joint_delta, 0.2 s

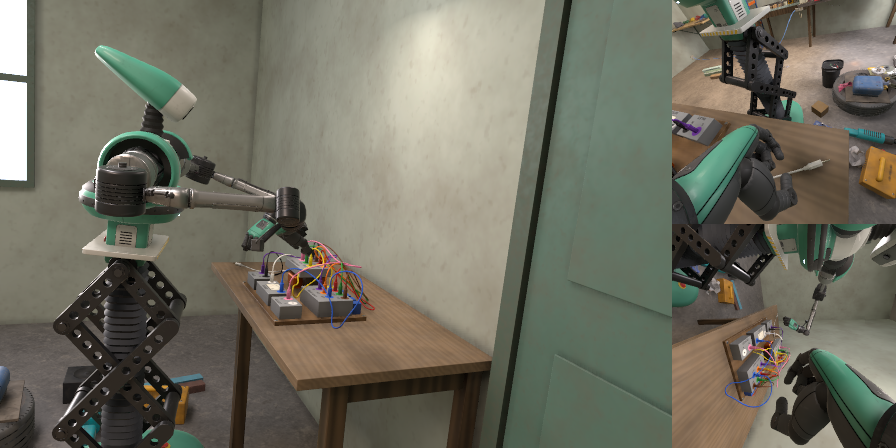R joints -37 87 39 97 -32 73 43, 437 -347 260, 61 40 -68, -46 88 11, 10, tips 17 30 106, 17 65 108, 6 43 74, -10 40 66, -21 39 60. L joints 69 73 -83 81 103 -100 -113, 339 461 73, -16 31 -94, 61 78 15, 10, tips 17 -29 107, 17 -65 108, 6 -43 74, -10 -40 66, -21 -39 60. Torso joints 312. Base. Camera 263 -1630 545, 19 97 -16, 98 -18 9

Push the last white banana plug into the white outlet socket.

R500501499498502500499501t500499500i500500499m500500500r500500499l500500500 L448481490397557499447500t499500499i500500500m500500500r500500500l500500500 B500500500
